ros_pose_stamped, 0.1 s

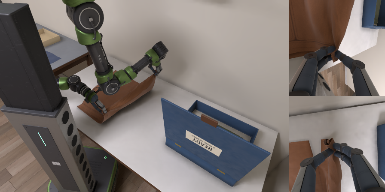R 406 -507 214, 20 -21 -96, -54 -84 7, 0, tips 0 -15 143, 12 -2 145, -12 -1 145. L 84 -231 131, -15 -61 -78, -51 -62 59, 0, tips 0 2 145, 12 -12 147, -12 -12 146. Base. Camera -652 -554 965, 73 9 -67, 14 -99 2
right_pose: {position: {x: 0.4061, y: -0.5068, z: 0.2139}, orientation: {x: 0.950, y: -0.277, z: 0.126, w: 0.072}}
right_gripper: {position: 0.0000}
right_thumb: {thumb_x: 0.0000, thumb_y: -0.0155, thumb_z: 0.1432}
right_index: {index_x: 0.0115, index_y: -0.0017, index_z: 0.1447}
right_middle: {middle_x: -0.0115, middle_y: -0.0013, middle_z: 0.1449}
left_pose: {position: {x: 0.0844, y: -0.2309, z: 0.1310}, orientation: {x: 0.901, y: -0.276, z: 0.018, w: 0.335}}
left_gripper: {position: 0.0000}
left_thumb: {thumb_x: 0.0000, thumb_y: 0.0019, thumb_z: 0.1449}
left_index: {index_x: 0.0115, index_y: -0.0124, index_z: 0.1469}
left_middle: {middle_x: -0.0115, middle_y: -0.0123, middle_z: 0.1464}
base: {forward: 0.0000, left: 0.0000, turn_left: 0.000}

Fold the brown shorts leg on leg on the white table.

right_pose: {position: {x: 0.4269, y: -0.4747, z: 0.2405}, orientation: {x: 0.949, y: -0.277, z: 0.128, w: 0.080}}
right_thumb: {thumb_x: 0.0000, thumb_y: 0.0022, thumb_z: 0.1352}
right_index: {index_x: 0.0115, index_y: -0.0146, index_z: 0.1373}
right_middle: {middle_x: -0.0115, middle_y: -0.0146, middle_z: 0.1375}
left_pose: {position: {x: 0.0953, y: -0.2124, z: 0.1461}, orientation: {x: 0.899, y: -0.276, z: 0.018, w: 0.340}}
left_thumb: {thumb_x: 0.0000, thumb_y: -0.0207, thumb_z: 0.1306}
left_index: {index_x: 0.0115, index_y: 0.0071, index_z: 0.1383}
left_middle: {middle_x: -0.0115, middle_y: 0.0054, middle_z: 0.1385}
